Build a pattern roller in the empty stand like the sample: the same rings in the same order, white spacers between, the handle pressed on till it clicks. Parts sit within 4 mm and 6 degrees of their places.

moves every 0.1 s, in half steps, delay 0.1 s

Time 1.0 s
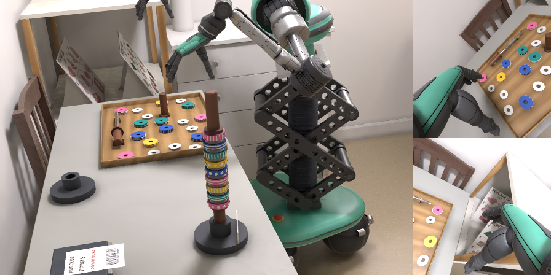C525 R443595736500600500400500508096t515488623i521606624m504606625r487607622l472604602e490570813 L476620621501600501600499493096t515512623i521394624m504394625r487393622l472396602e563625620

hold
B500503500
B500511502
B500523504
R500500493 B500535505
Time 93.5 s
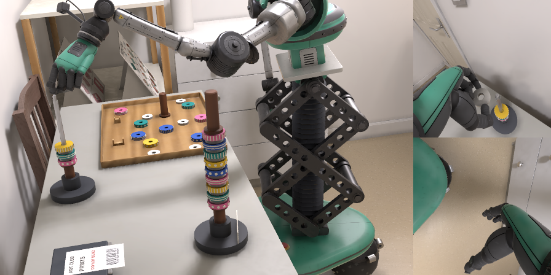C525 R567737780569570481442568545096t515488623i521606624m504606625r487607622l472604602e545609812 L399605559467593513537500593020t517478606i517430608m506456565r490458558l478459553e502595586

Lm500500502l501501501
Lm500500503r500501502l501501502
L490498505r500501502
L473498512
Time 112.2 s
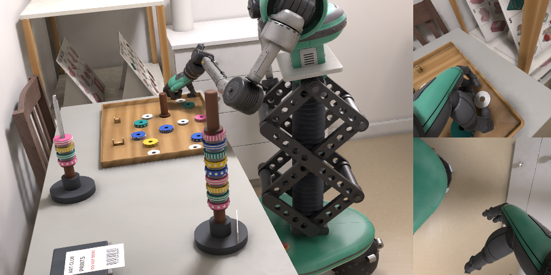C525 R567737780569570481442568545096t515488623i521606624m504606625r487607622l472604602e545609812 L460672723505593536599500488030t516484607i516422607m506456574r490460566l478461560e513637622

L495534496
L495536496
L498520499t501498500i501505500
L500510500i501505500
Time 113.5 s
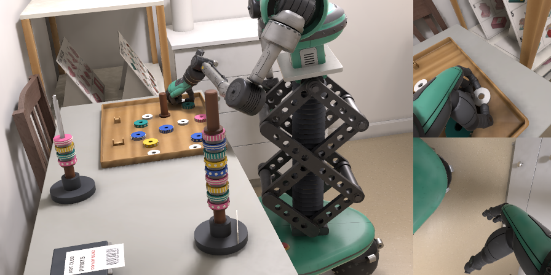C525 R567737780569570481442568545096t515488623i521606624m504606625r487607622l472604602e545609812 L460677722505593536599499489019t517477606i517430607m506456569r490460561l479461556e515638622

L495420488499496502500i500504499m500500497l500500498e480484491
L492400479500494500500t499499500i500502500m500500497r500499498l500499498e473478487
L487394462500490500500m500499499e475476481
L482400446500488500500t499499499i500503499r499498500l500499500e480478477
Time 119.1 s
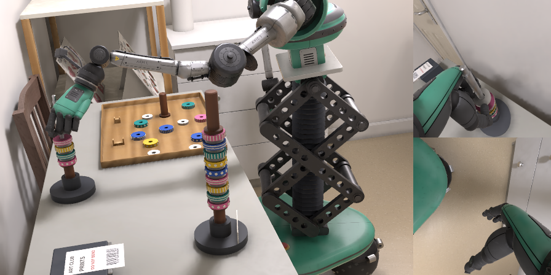C525 R567737780569570481442568545096t515488623i521606624m504606625r487607622l472604602e545609812 L392635563466593513536500593019t517477607i517430608m506456567r490458560l479460554e501604591

L500510500
hold
hold
Lt500499500i500502502m500501501l500500501
Lt502503508i499495511m500501502r500500501
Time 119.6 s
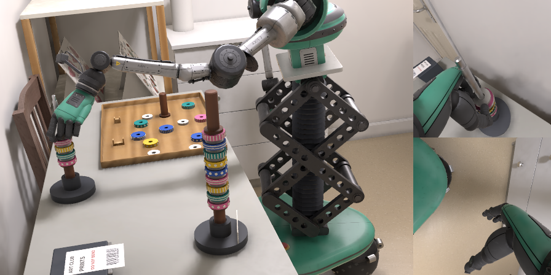C525 R567737780569570481442568545096t515488623i521606624m504606625r487607622l472604602e545609812 L392637563466593513536500593019t517477606i517430608m506456567r490458560l479460554e501605592

Lt499514516i497480517m500501504r500500502l500500502
L502504501t498525516i497470514m500500505r500502503l500501502
Lt499529509i499470507m500500505r500502504l500501504
Lt500521502i501485500l500501504
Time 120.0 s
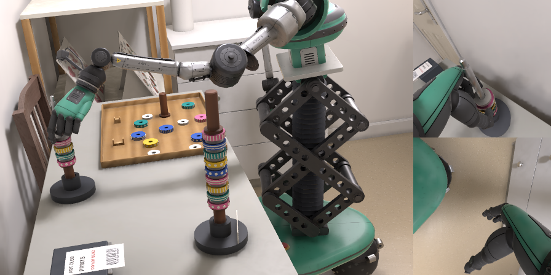C525 R567737780568570481442568545096t515488623i521606624m504606625r487607622l472604602e545609812 L392636563466593512536501593040t516490621i514412625m506457571r490459562l479460556e502605592

Ll501501502
Lt499504499i501496499r500500502l500500501
Lt498503499
Lt499502499i500498499
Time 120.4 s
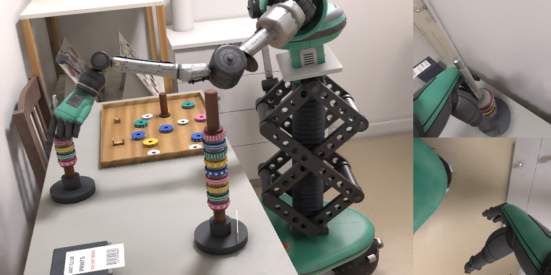C525 R567737780569570481442568545096t515488623i521606624m504606625r487607622l472604602e545609812 L392637563466593513536500593069t516510624i515397624m506457574r490460565l479461559e501605592

hold
L515498494t500489502i500512502
L538492487t500483502i500517502
L563494489500504500500t500483501i500517501
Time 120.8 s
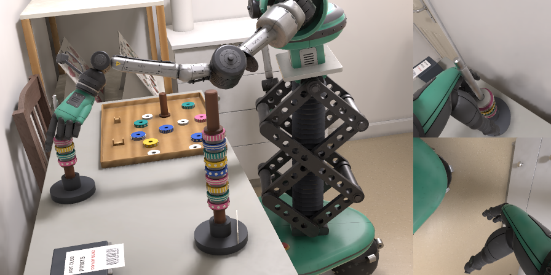C525 R567737780569570481442568545096t515488623i521606624m504606625r487607622l472604602e545609812 L392637563466593513536500593069t515510623i515397624m506457574r490460566l478461559e502605591

L578500506500512500500t500488500i500513500e585520439
L584514534500524500500t500495500i500505500
L583526563501532498500t500494500i500504500
L581534579501538498500t500493500i500504500r500499499
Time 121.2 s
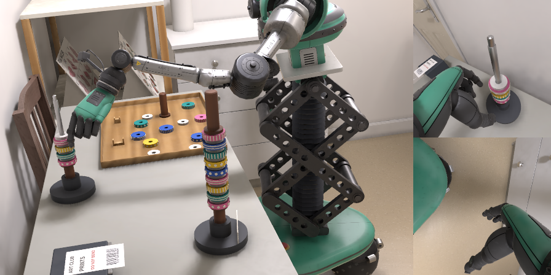C525 R567737780569570481442568545096t515488623i521606624m504606625r487607622l472604602e545609812 L407638563467593515543501590041t515493624i515416625m506457574r490460566l478461559e518609580

L580536585501540498500t500499500i500502500r500499500
L580536585501540498500t500499500i500503500
L580536585503540499500i500499500e578454460
L580536585503540499500e571442464
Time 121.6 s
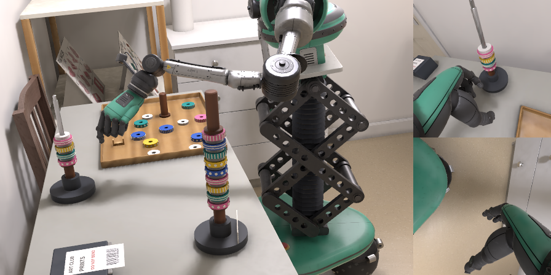C525 R567737780569570481442568545096t515488623i521606624m504606625r487607622l472604602e545609812 L423645580473594522565501576036t515489625i515419625m506457574r490460566l478461559e537608571

L580536585503542499500e562442472
L579536587501542498500e556462483
L581538587501540498500e554492495
L580536585502540501500e558514504
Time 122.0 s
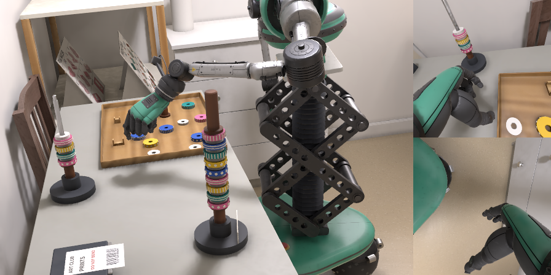C525 R567737780569570481442568545096t515488623i521606624m504606625r487607622l472604602e545609812 L440652597480594529583500555036t515488624i515418625m506457574r490459566l478461559e550598565

L578536582502540501500e556520508
L579536580500538500500e549516510
L580536583501538498500
L578536582501538498500
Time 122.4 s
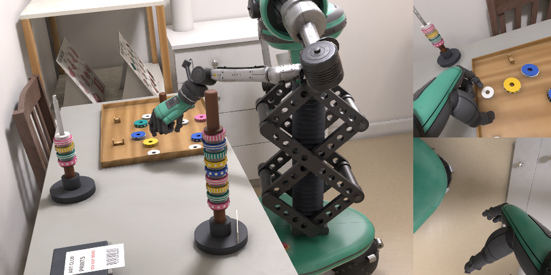C525 R567737780569570481442568545096t515488623i521606624m504606625r487607622l472604602e545609812 L457659614489593534595500531036t515488624i515418625m506457574r490459566l478461559e561601566

L578536582501538498500
L569532573500534500500
L555524558502528501500
L534516536503518499500
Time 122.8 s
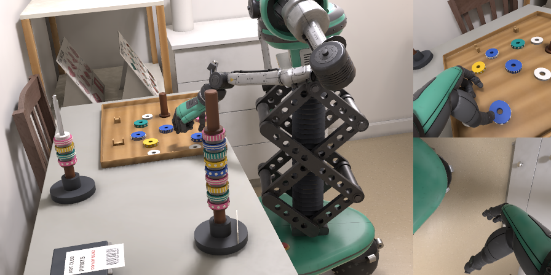C525 R567737780569570481442568545096t515488623i521606624m504606625r487607622l472604602e545609812 L473666630498594535600500506036t515488624i515418625m506457574r490459566l478461559e567602568

L516506516
L503502503
L500500500500500500500
hold
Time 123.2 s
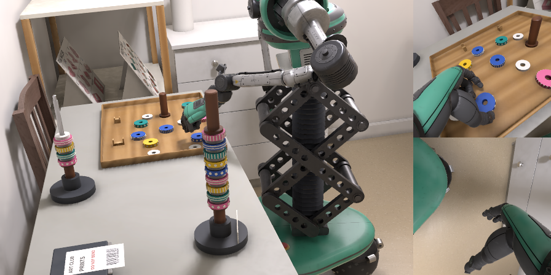C525 R567737780569570481442568545096t515488623i521606624m504606625r487607622l472604602e545609812 L477668635501593536600500498036t515488624i515418625m506457574r490459566l478461559e567601568

hold
L500516494t500497500i500503500
L501532490498502499500t500495500i500505500e494500498
L501532492e492500498
L499520496t500496500i500505500e496502499
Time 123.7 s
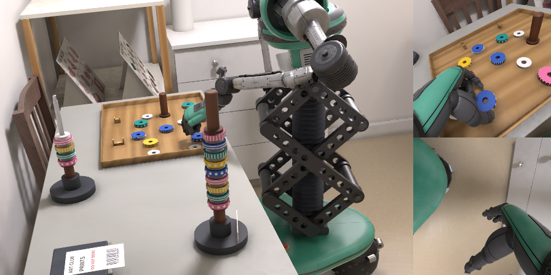C525 R567737780569570481442568545096t515488623i521606624m504606625r487607622l472604602e545609812 L478671634501593536600500497033t515486625i515420625m506457574r490459566l478461559e567601568

Lt500496500i500505500e499504502
Li500505500
L500506500t499496500i499505500
L498502499i500503500
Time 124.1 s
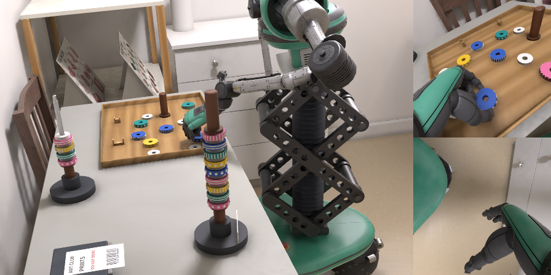C525 R567737780568570481442568545096t515488623i521606624m504606625r487607622l472604602e545608812 L477673634502594535600500497028t516484625i515425625m506457574r490459566l478461559e566601567

L496482499500498500500t500493499i501506499m500500497r500500497l501499498
L486458498501494503500t500492499
L459436495501486503500t501491499i501508499m500500497l501499497e483492494
L434430489500478500500m500500497r499500497
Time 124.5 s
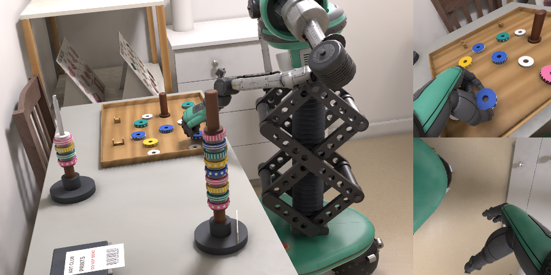C525 R567737780569570481442568545096t515488623i521606624m504606625r487607622l472604602e545609812 L476669633501593536600500498026t515483625i516426625m506457572r491459564l479460558e566601567

L420434489500474500500m500500497l500500498
L418444486500474500500m500500497r500500497l500500498e428482489
L418448482499474502500t501494499i500506499m500500497r500500497l500500498e438512503
L416446481499472502500t501495499i500505499m500499498r500499498e447554521
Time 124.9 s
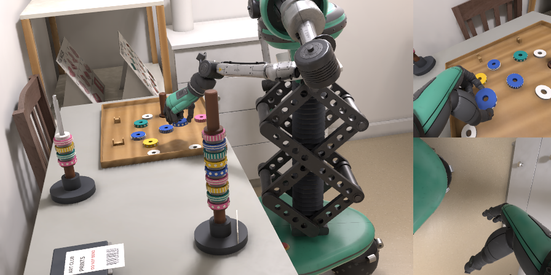C525 R567737780569570481442568545096t515488623i521606624m504606625r487607622l472604602e545609812 L461657631495593536599500514026t515482625i516427626m506457568r490460561l479460555e555599565

L415442485500470500500m500499500e443574532
L410438479500470500500m500500501r500499501
L408434472499468502500l500500501
L412430461499464502500
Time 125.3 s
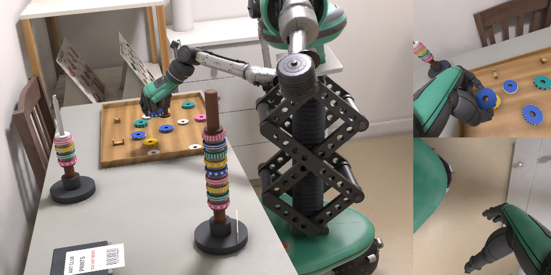C525 R567737780568570481442568545096t515488623i521606624m504606625r487607622l472604602e545609812 L444646627489594534594499534027t516483624i515426625m506456567r490459559l479460554e543610570

L419428451499464502500t500493499i500506499
L427426439499464502500i501507499r500500499l501500499
L438428431501464503500t500492499i501508499m500500499
L448430422499462502500m500499498r500499498l500499498
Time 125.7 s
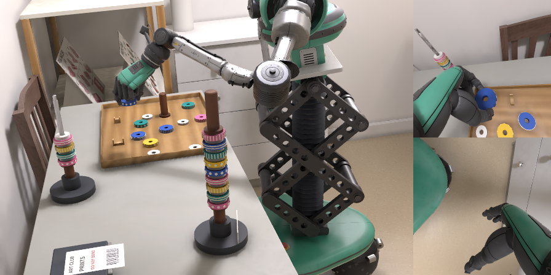C525 R567737780569570481442568545096t515488623i521606624m504606625r487607622l472604602e545609812 L427632618481594530583500556026t515482624i515426625m506456568r490459560l478460555e528614577

L459432413499464502500
L469434408500466500500m500499498
L475436403500466500500r500500499
L480436401500468500500
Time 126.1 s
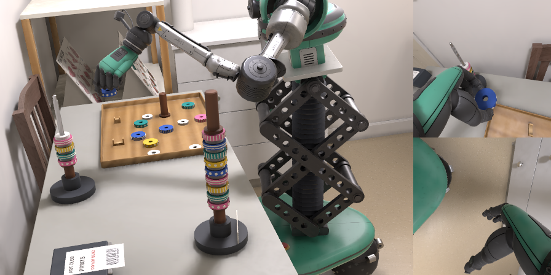C525 R567737780569570481442568545096t515488623i521606624m504606625r487607622l472604602e545609812 L417618601474593524567500574027t515482624i515427626m506455566r490458558l478459553e519610579

L482438401499468502500
L480440401499468502500
L472448400497470501500
L458460402498478499500
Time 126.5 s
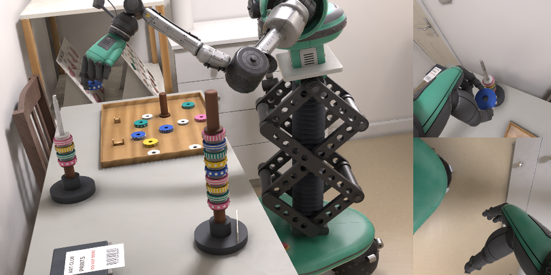C525 R567737780569570481442568545096t515488623i521606624m504606625r487607622l472604602e545609812 L413606580469593518548500588027t515482624i515427626m506455565r490458558l478459553e513603580

L449474412500484500500
L451486429
L462496454497496501500
L480500479
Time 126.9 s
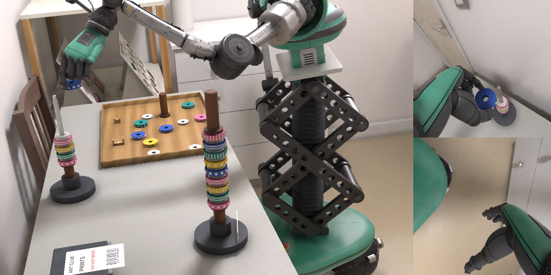C525 R567737780569570481442568545096t515488623i521606624m504606625r487607622l472604602e545609812 L403600563467593514537499593027t515482624i515427626m506455565r490458558l478459553e504595584

L492500493
L498500499
hold
hold
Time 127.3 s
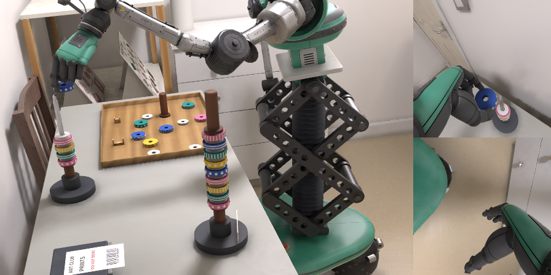C525 R567737780569570481442568545096t515488623i521606624m504606625r487607622l472604602e545609812 L401600559467593513537500593027t515482624i515427626m506455565r490458558l478459553e502593586

hold
L481500506
L465502512
L458506514
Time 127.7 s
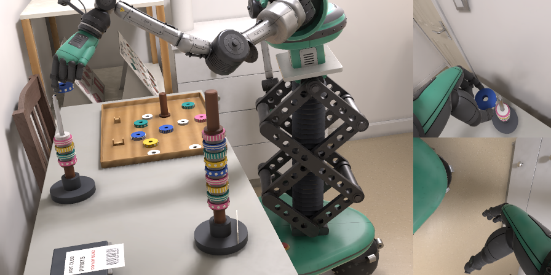C525 R567737780569570481442568545096t515488623i521606624m504606625r487607622l472604602e545609812 L400600560467593513537500593027t515482624i515427626m506455565r490458558l478459553e501593587

L468512508
L482516505
L496520501
L500528500
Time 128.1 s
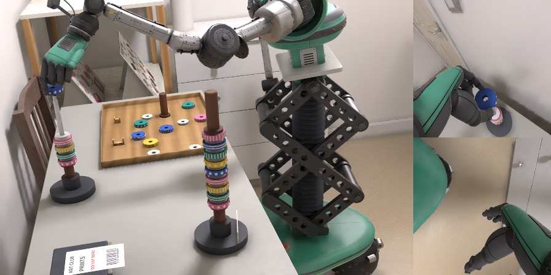C525 R567737780569570481442568545096t515488623i521606624m504606625r487607622l472604602e545609812 L393602562467594513537500593027t515482624i515427626m506455565r490458558l478459553e496591591

L500536500
L500556500e514524490
L500574500
L500590500
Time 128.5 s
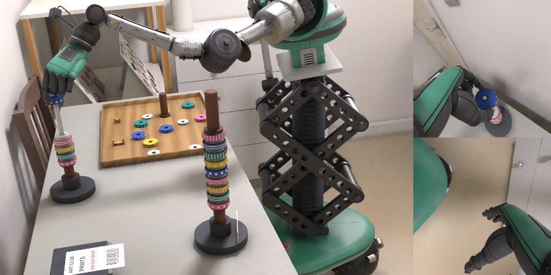C525 R567737780569570481442568545096t515488623i521606624m504606625r487607622l472604602e545609812 L393610562467593513537501593027t515482624i515427626m506455565r490458558l478459553e498594591

L500592500t502492499
L500578500
L500556500
L500528500
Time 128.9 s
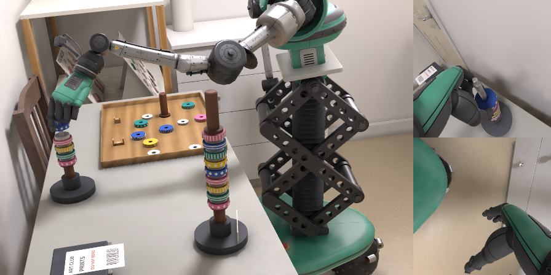C525 R567737780569570481442568545096t515488623i521606624m504606625r487607622l472604602e545609812 L393628562467593513537500593027t516482624i515427626m506455565r490458558l478459553e501602590

hold
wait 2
Lt500492499
Lt500496500i500502500
Lt499507502i499490502m500501502r500500501
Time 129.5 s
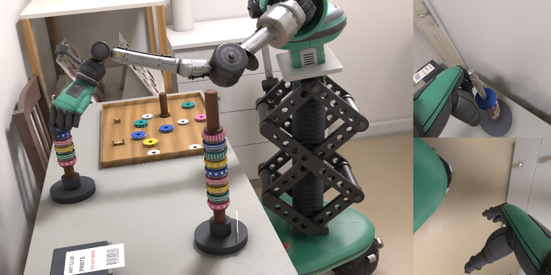C525 R567737780569570481442568545096t515488623i521606624m504606625r487607622l472604602e545609812 L393631562467593513537500593027t516482624i515427626m506455565r490458558l478459553e502603590

Lt500516501i500475500m500501505r500501502l500500501
Lt499523500i500472498m500500506r500502507l501502503
Lt500523497i501481497m500500506l500501503
Li500490497m500500505r500500504l501502505
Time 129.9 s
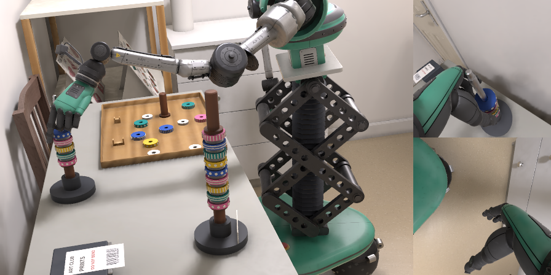C525 R567737780569570481442568545096t515488623i521606624m504606625r487607622l472604602e545609812 L393631562467593513537500593057t515501626i515401626m506456570r490460562l479460555e502603590

Lt500508498r500500502
Li500497499r500500502
Ll500500502
hold
L505498497t500492501i500510502
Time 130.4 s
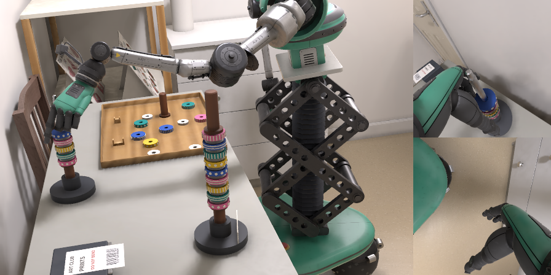C525 R567737780569570481442568545096t515488623i521606624m504606625r487607622l472604602e545609812 L393631562467593513537500593072t515512623i515394623m506456574r490460566l479461559e502603590

L526496490t500486501i500516501
L550492483t500485500i500517496
L571484481500504500500t500488495i500513490
L575476495500510500500t500488488i501512484e578504441
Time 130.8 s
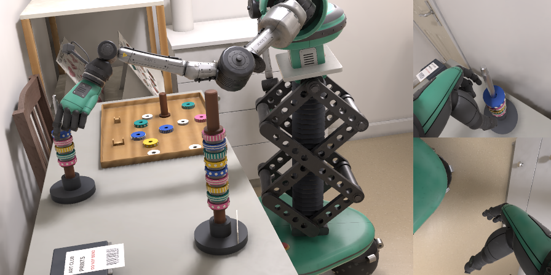C525 R567737780569570481442568545096t515488623i521606624m504606625r487607622l472604602e545609812 L399630560467593513537501593049t515498624i515412622m506456574r490460566l479461560e506605586

L563466525500520500500t500489484i500504493
L543458554501530498500t500494490i501504493
L526454576501536498500t500497494i500501498
L516452585501540498500t499498501i500503499m500500499r500500499l500500499
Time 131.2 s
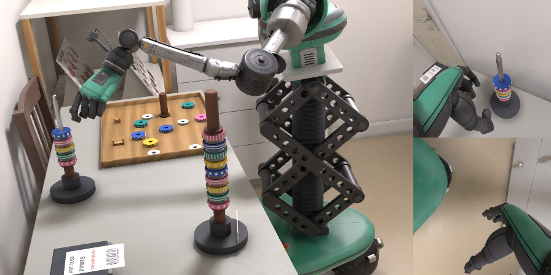C525 R567737780568570481442568545096t515488623i521606624m504606625r487607622l472604602e545609812 L411623566469593517550501586032t516486609i516421610m506456574r490460566l479461560e520605577

L513456588503540499500t500499498i500501498m500501500r499500500l501500500
L513466588502540501500t500499500i500502498r500500499l500500499
L513480588500540500500t500497499i500504498m500500497r500500497l500499498
L513494588500540500500t500501499i500499499m500500501r500500501l500500501
